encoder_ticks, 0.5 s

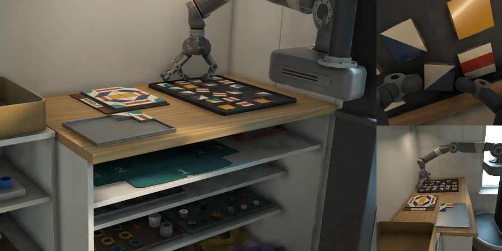R joints 11 77 3 37 -26 78 -92, 808 -140 20, 0 -1 -100, 49 87 -1, 49, tips 0 -37 158, 30 125 157, 0 35 160, -30 125 157. Torso joints 765. Base. Camera -820 1243 498, 73 -61 -30, -63 -78 4
2176,2924,2079,2468,1755,2937,1003,49,0,-37,158,30,125,157,0,35,160,-30,125,157,765,0,0,2048

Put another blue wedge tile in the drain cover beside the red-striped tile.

2183,2924,2080,2479,1759,2921,1004,49,0,-37,159,30,125,157,0,35,161,-30,124,158,765,0,0,2048
